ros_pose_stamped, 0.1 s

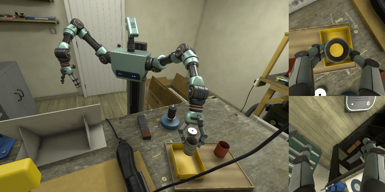R 411 -361 146, 0 0 -100, 0 100 0, 126, tips 0 -75 146, 12 74 147, -12 74 147. L 660 557 140, 49 8 -87, 15 -99 0, 47, tips 0 33 145, 12 -31 146, -12 -31 146. Base. Camera 1131 444 636, -82 -23 -52, -30 95 6
right_pose: {position: {x: 0.4109, y: -0.3609, z: 0.1460}, orientation: {x: 0.000, y: -1.000, z: 0.000, w: 0.001}}
right_gripper: {position: 0.1261}
right_thumb: {thumb_x: 0.0000, thumb_y: -0.0749, thumb_z: 0.1456}
right_index: {index_x: 0.0115, index_y: 0.0736, index_z: 0.1467}
right_middle: {middle_x: -0.0115, middle_y: 0.0736, middle_z: 0.1467}
left_pose: {position: {x: 0.6604, y: 0.5573, z: 0.1400}, orientation: {x: -0.963, y: -0.073, z: -0.258, w: 0.020}}
left_gripper: {position: 0.0475}
left_thumb: {thumb_x: 0.0000, thumb_y: 0.0335, thumb_z: 0.1451}
left_index: {index_x: 0.0115, index_y: -0.0314, index_z: 0.1465}
left_middle: {middle_x: -0.0115, middle_y: -0.0308, middle_z: 0.1463}
base: {forward: 0.0000, left: 0.0000, turn_left: 0.000}

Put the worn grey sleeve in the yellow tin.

left_pose: {position: {x: 0.6609, y: 0.5557, z: 0.1337}, orientation: {x: -0.963, y: -0.073, z: -0.258, w: 0.020}}
left_gripper: {position: 0.0326}
left_thumb: {thumb_x: 0.0000, thumb_y: 0.0147, thumb_z: 0.1402}
left_index: {index_x: 0.0115, index_y: -0.0150, index_z: 0.1426}
left_middle: {middle_x: -0.0115, middle_y: -0.0163, middle_z: 0.1424}
